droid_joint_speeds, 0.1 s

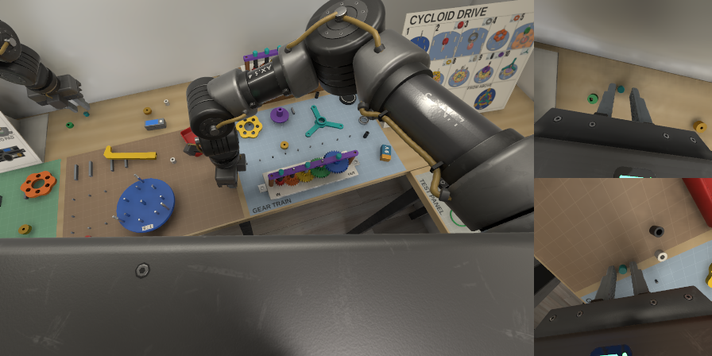R joints 85 -18 -116 85 -66 -2 102, 393 93 14, 0 0 -100, 100 2 0, 25. L joints 80 47 -102 45 -57 4 108, 636 581 39, 25 7 -97, 27 -96 0, 26. Torso joints 776. Base. Camera 111 0 629, 42 0 -91, -1 -100 0

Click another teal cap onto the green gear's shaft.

[-0.01, 0.07, 0.02, 0.07, 0.07, -0.06, -0.02, 1.00, 0.00, 0.00, 0.00, 0.01, 0.00, -0.01, 0.01, 0.76, 0.000, 0.000, 0.000, 0.00]
